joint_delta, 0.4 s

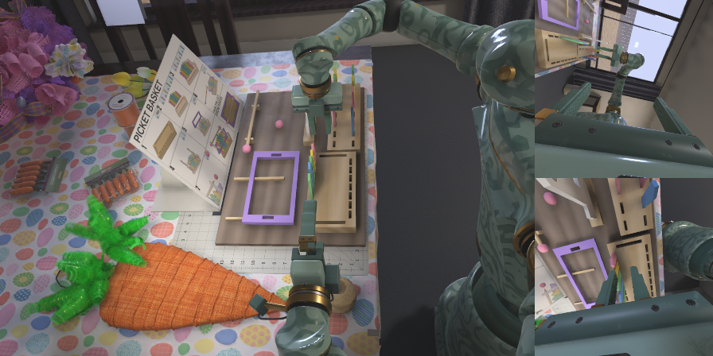R joints 106 51 -80 110 -129 124 -74, 503 -235 162, 0 0 -100, -100 0 0, 24. L joints 93 71 -76 110 -22 60 -11, 484 159 304, 0 -100 0, 1 0 100, 110. Torso joints 195. Base. Camera 390 654 1011, 20 -64 -74, -98 -11 -16

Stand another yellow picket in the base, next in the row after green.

R520645476512512493372500 B500500500
